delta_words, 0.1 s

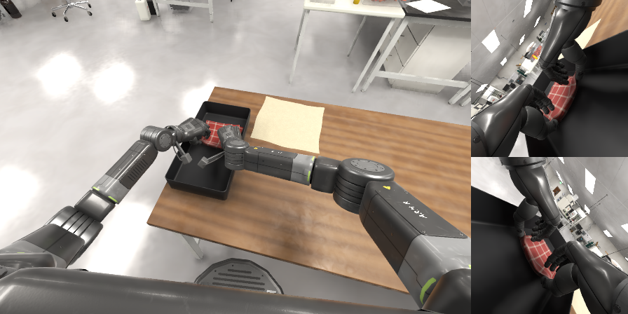R -31 610 495, 7 93 37, -33 -33 89, 18, tips 15 30 124, 21 63 125, 4 63 125, -13 64 121, -27 66 109. L -128 610 520, 10 93 36, -70 32 -63, 18, tips 15 -30 124, 21 -63 125, 4 -63 125, -13 -64 122, -27 -66 109. Base. Head 6 54. Camera 650, 0 82 58, 100 0 0

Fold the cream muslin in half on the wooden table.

R left 2 near 8 close 1t500499500i500501500m500501500r500500500l500500500 L left 1 up 1 near 8 tipaway 0 close 1t500501500i500499500m500499500r500500500l500500500
